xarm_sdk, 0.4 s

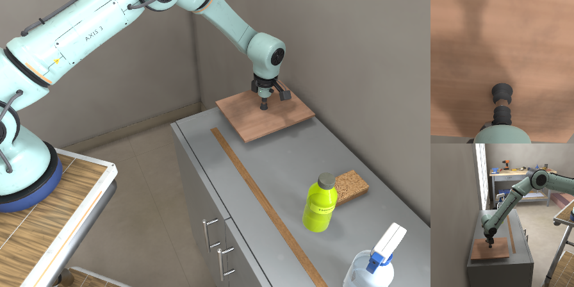R 792 -469 42, 0 0 -100, -90 43 0, 0. Camera -32 -651 755, 64 28 -72, 34 -94 -6
arm.set_servo_cartesian([791.8, -468.6, 42.0, 180.0, 0.1, -115.3])
arm.set_gripper_position(0)

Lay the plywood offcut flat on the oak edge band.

arm.set_servo_cartesian([781.3, -471.6, 43.5, 180.0, 0.1, -115.3])
